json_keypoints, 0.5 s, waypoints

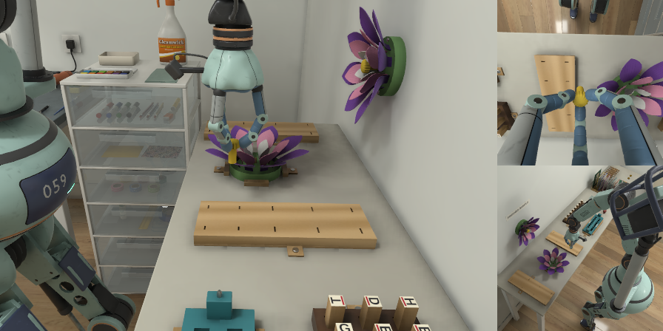R 386 33 130, 1 -1 -100, 36 93 -1, 18, tips 0 -17 146, 15 9 146, -15 9 145. Base. Camera 481 -534 365, -10 89 -44, 99 13 3
{"arm": {"points": [385.3, 34.3, 249.9, 379.1, 15.0, 130.1, 392.9, 50.7, 129.7], "thumb": [0.0, -16.7, 146.0], "index": [15.5, 8.7, 145.8], "middle": [-14.6, 8.7, 145.4]}, "base": [0.0, 0.0, 0.000]}

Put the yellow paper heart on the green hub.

{"arm": {"points": [414.3, 177.1, 233.7, 410.9, 165.7, 113.7, 419.4, 187.8, 113.7], "thumb": [0.0, -9.0, 142.6], "index": [6.2, 3.5, 141.6], "middle": [-5.8, 3.2, 140.6]}}
